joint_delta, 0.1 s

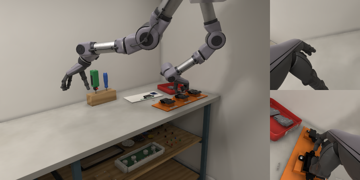R joints -25 3 80 -26 -91 150, 89 -403 852, -8 -14 -99, -77 -62 15, 7, tips 15 31 108, 22 63 110, 5 43 74, -11 40 66, -27 38 59. L joints 29 -15 55 160 49 -169, 622 5 996, 0 0 -100, -100 0 0, 96, tips 15 12 123, 26 -105 124, 5 -106 125, -16 -106 122, -40 -102 103. Torso joints 788. Base. Camera 114 1005 1298, 19 -94 -29, -98 -19 -3

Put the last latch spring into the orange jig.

R536526495558465411503t500498500i500502500m500500500r500500500l500500500 B500500500
